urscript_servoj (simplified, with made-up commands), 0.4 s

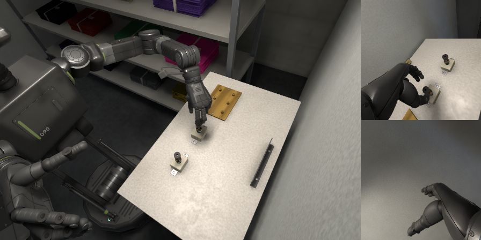R joints 70 22 -27 124 9 -86 126, 523 -114 1365, 73 68 11, 68 -74 4, 96, tips 15 -12 123, 21 106 124, 4 106 125, -13 107 122, -28 104 102. L joints 59 66 -44 102 90 -69 -4, 484 299 998, -5 -11 -99, -82 58 -3, 44, tips 15 -17 125, 23 -76 125, 6 -76 125, -10 -40 66, -21 -39 60. Torso joints 294. Base. Camera 736 -116 1652, -36 46 -81, 86 49 -11
right: servoj([1.2217, 0.3847, -0.4728, 2.1687, 0.1556, -1.4980, 2.2035])
right: rq_move(0)
right: set_thumb([0.015, -0.012, 0.123])
right: set_index([0.021, 0.106, 0.124])
right: set_middle([0.004, 0.106, 0.125])
right: set_ring([-0.013, 0.107, 0.122])
right: set_little([-0.028, 0.104, 0.102])
left: servoj([1.0220, 1.1502, -0.7681, 1.7777, 1.5650, -1.2038, -0.0767])
left: rq_move(138)
left: set_thumb([0.015, -0.017, 0.125])
left: set_index([0.023, -0.076, 0.125])
left: set_middle([0.006, -0.076, 0.125])
left: set_ring([-0.010, -0.040, 0.066])
left: set_little([-0.021, -0.039, 0.060])
set_torso([0.294])
set_base([0.000, 0.000, 0.0000])

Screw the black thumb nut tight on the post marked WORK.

right: servoj([1.2217, 0.3845, -0.4732, 2.1678, 0.1555, -1.4978, 2.2034])
left: servoj([0.9907, 1.2987, -0.7055, 1.9437, 1.6328, -1.1658, 0.2963])
left: set_thumb([0.016, -0.017, 0.125])
left: set_ring([-0.010, -0.040, 0.065])
left: set_little([-0.022, -0.039, 0.059])
set_base([0.000, 0.000, -0.0004])
